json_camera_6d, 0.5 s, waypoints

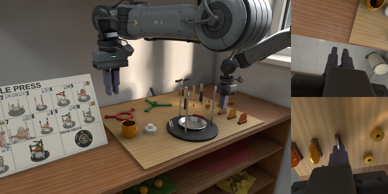R 397 46 1135, 0 93 36, -51 -30 80, 2. L -104 -22 687, 0 94 35, 86 -18 48, 13. Base. Camera 505, -1 -93 -36
{"right": {"position": [0.397, 0.046, 1.135], "rotation": [-0.859, 0.185, -0.477, -0.512, -0.305, 0.803], "gripper": 0.002}, "left": {"position": [-0.104, -0.022, 0.687], "rotation": [-0.511, -0.302, 0.805, 0.860, -0.181, 0.478], "gripper": 0.013}, "base": [0.000, 0.000, 0.000]}

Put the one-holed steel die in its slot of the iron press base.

{"right": {"position": [0.379, -0.006, 1.097], "rotation": [-0.972, 0.087, -0.220, -0.237, -0.339, 0.911], "gripper": 0.000}, "left": {"position": [-0.104, -0.022, 0.687], "rotation": [-0.511, -0.302, 0.805, 0.860, -0.181, 0.478], "gripper": 0.013}, "base": [0.000, 0.000, 0.000]}
